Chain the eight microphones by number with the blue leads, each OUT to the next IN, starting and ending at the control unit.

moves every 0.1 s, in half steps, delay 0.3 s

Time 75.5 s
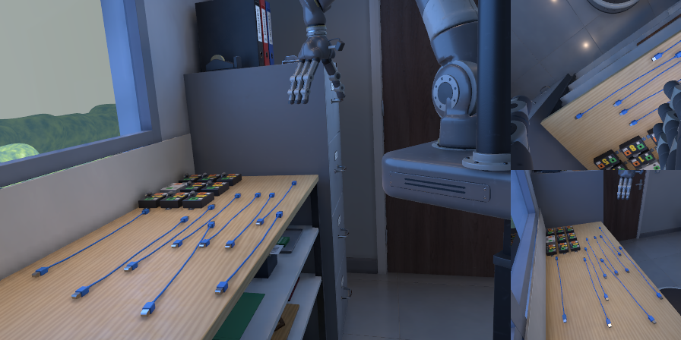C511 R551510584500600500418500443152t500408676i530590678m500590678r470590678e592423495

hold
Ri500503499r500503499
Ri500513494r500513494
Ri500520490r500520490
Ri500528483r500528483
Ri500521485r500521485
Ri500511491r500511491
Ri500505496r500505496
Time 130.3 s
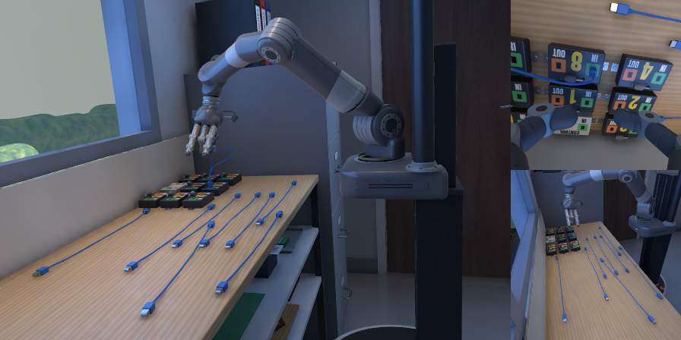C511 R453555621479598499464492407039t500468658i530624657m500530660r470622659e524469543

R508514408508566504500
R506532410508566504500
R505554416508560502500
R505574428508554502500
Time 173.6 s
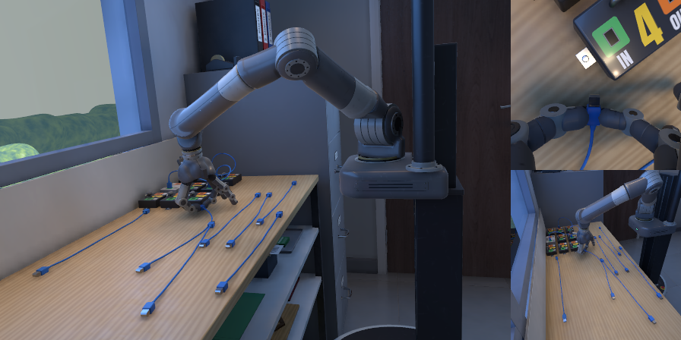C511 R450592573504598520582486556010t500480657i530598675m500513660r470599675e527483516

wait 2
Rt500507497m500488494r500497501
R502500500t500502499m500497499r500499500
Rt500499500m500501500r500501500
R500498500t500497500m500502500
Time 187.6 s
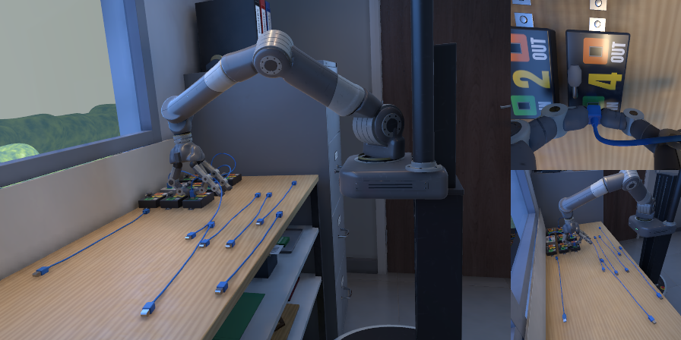C511 R442582591507600498595492470009t500481658i530614665m500513659r470611668e515479544

R489442545498500498500i500492505
R484452569t500525483i500492505r500497501
R478470589i500493504r500498501
R478486601498500498500i500496502r500497502
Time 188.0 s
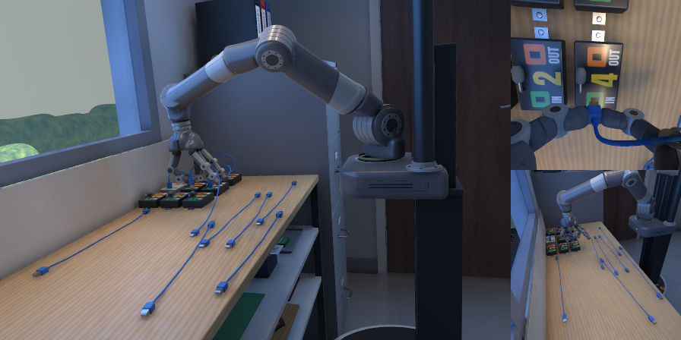C511 R440569599508600497595492470009t500482658i530604672m500514660r470608670e516476549

R478502603r500495503
R478516601i500499500r500496502
R481524585498500500500i500499500r500499500
R486534561i500498501r500499500
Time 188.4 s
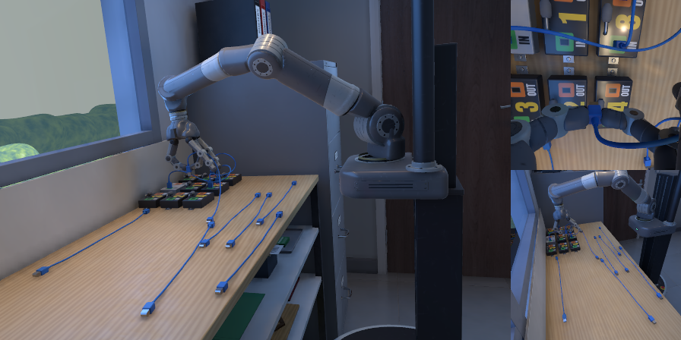C511 R436566618509599496595490470009t500482658i530598675m500514660r470604673e510482565

R492536538i500497501r500497501
R495526516
R498514504r500496502
R500506500r500496502
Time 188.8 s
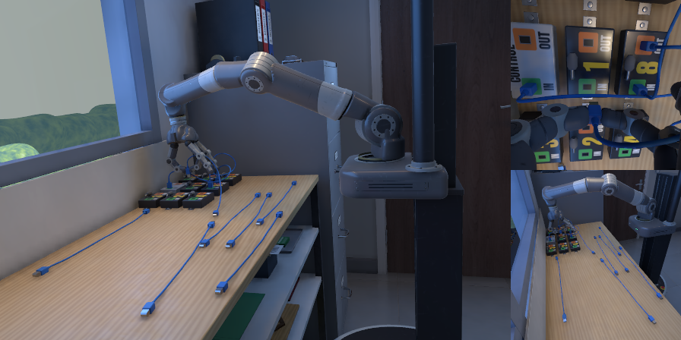C511 R433573633510599495595489470009t500482658i530596676m500514660r470600674e505491578

hold
hold
hold
R500506500
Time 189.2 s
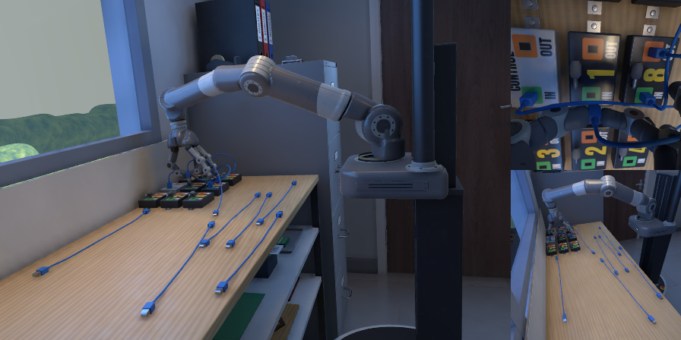C511 R433575633509599495595490470009t500482658i530595676m500514660r470596676e505492578

R498516500502500500500
R498526500
R498530500
R500528502
R500520502
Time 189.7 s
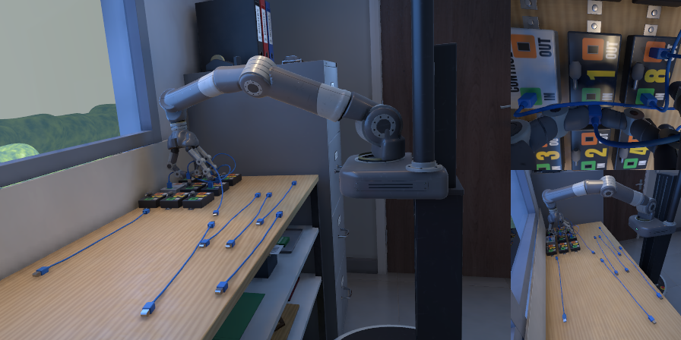C511 R433577633509599496595490470009t500482658i530595676m500514660r470595676e504494577

R500514500
R500510500
R500510500
hold
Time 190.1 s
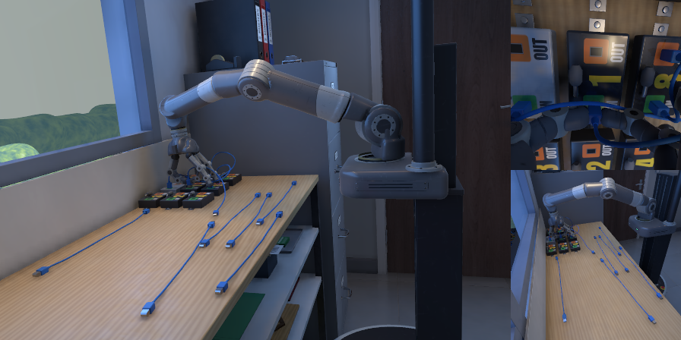C511 R433582634509600496595490470009t500482658i530595676m500514660r470595676e503495577

hold
R500512500
R500516500
R500520500
R502524500
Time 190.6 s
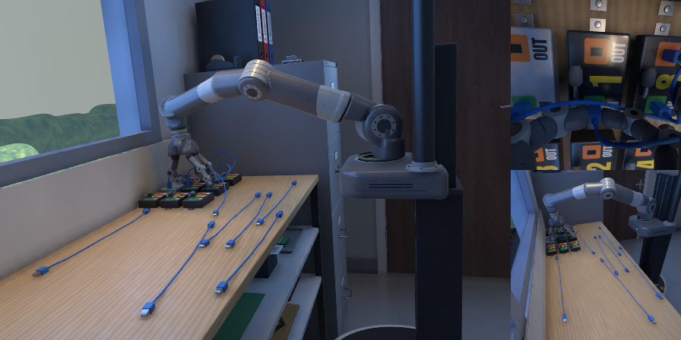C511 R432583634509600497595490470009t500482658i530595676m500514660r470595676e503496577

R502530500498500498500
R500532500498500496500
R500528500
R502530500
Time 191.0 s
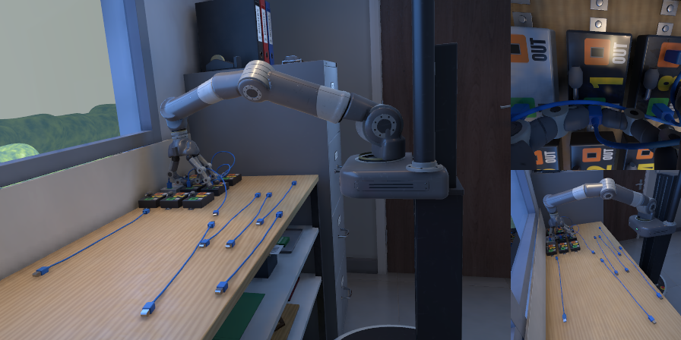C511 R433585634509600497595491470009t500482657i530595676m500514660r470595676e502497577

hold
hold
hold
R502520500t500521487i500501499m500466476r500502499
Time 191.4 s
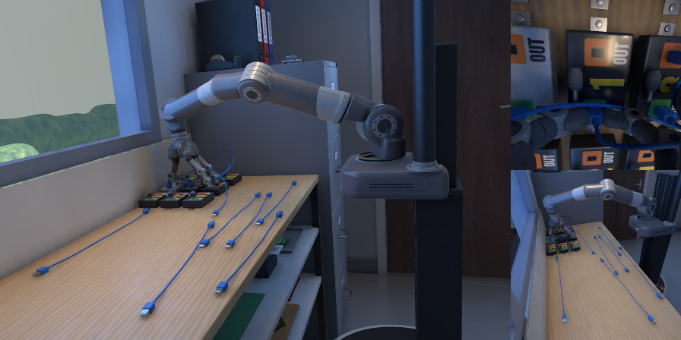C511 R432585634510599497595490470009t500482657i530596676m500515659r470595676e502497577

R502510500t500508495i500509495m500483489r500514492
R502508500t500492500i500518490m500506499r500519489
R500506500t500487501i500520488m500515501r500525483
R500498500t500485502i500517488m500518502
R500486500t500487502i500513490m500516502r500511491
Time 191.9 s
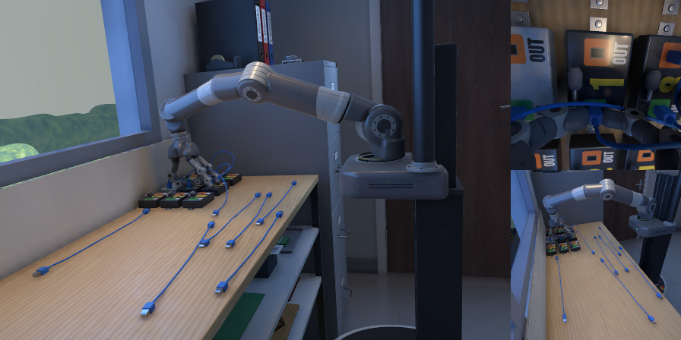C511 R433585634510599496595489470014t500479656i530609669m500516658r470610668e502497577

R500468498t500490501m500511501
R502454496t500492502i500503497m500499499r500501499
R507444488498500500500t500508499i500496503m500477491r500495504
R511436477496498500500t500521493i500493506m500462480r500493506
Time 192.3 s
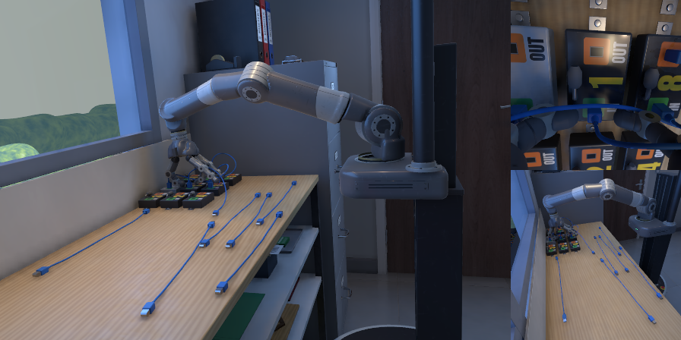C511 R433582633510599496595489470044t500466658i530624657m500533660r470624657e503496577

R516440461494498502500t500526488i500492506m500464478r500492506
R523452447494498504500t500499500i500504497m500512508r500504496
R528470434492496503500t500488504m500529516
R533484426490496503500r500507495
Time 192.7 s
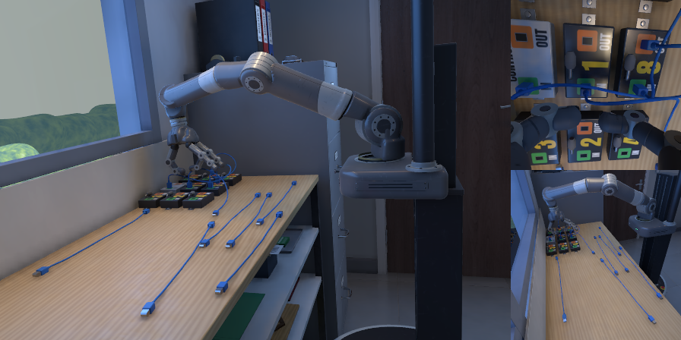C511 R435569628509599494595489471000t500480653i530618662m500501644r470618662e507487574

R535494422490496503500t500493502
R537498418488494503500
R537500416488494501500
R537500418488496501500
